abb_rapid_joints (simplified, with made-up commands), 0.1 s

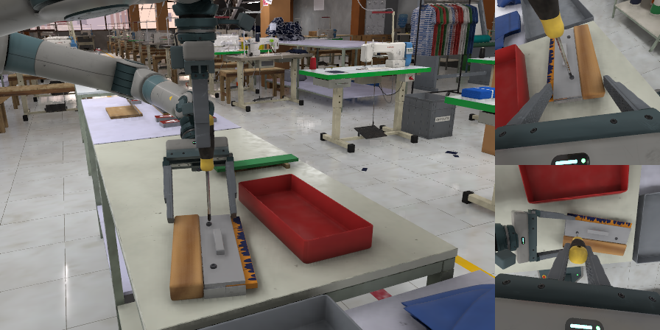R joints 105 46 -97 113 -79 90 -103, 553 -235 196, 0 0 -100, -20 -98 0, 31. L joints 73 14 -91 89 -77 42 -41, 551 -202 36, -15 -75 -64, -98 20 -1, 111. Torso joints 707. Base. Camera 384 -969 389, 31 90 -31, 94 -33 -2
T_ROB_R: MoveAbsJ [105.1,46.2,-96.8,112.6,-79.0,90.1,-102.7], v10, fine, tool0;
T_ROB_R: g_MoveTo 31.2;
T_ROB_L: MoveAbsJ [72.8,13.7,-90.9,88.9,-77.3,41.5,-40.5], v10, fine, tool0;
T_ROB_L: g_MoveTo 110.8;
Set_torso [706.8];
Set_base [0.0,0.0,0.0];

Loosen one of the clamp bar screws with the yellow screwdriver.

T_ROB_R: MoveAbsJ [106.8,45.7,-99.1,112.3,-78.2,88.5,-65.9], v100, fine, tool0;
T_ROB_R: g_MoveTo 0.0;
T_ROB_L: MoveAbsJ [72.7,13.7,-90.9,88.8,-77.2,41.6,-40.6], v10, fine, tool0;
T_ROB_L: g_MoveTo 106.7;
